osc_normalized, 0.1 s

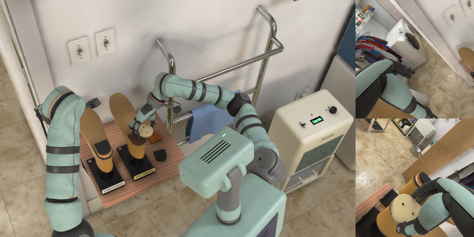R 529 -126 274, 0 1 -100, 28 96 1, 49, tips 12 6 104, 18 68 105, 3 68 105. L 488 213 652, 0 0 -100, -100 0 0, 81, tips 13 10 103, 18 -89 104, 3 -90 105. Base. Camera -166 504 1559, 40 -46 -79, -73 -69 4

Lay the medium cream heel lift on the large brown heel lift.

[0.022, 0.026, -0.029, 0.004, 0.001, -0.011, 0.14, 0.000, 0.000, 0.000, 0.000, 0.000, 0.000, 0.000, 0.000, 0.000, 0.001, 0.002, 0.000, 0.000, 0.000, 0.000, -1.00, 0.000, 0.000, 0.000, 0.000, 0.000, 0.000, 0.000, 0.000, 0.000, 0.000, 0.000, 0.000]
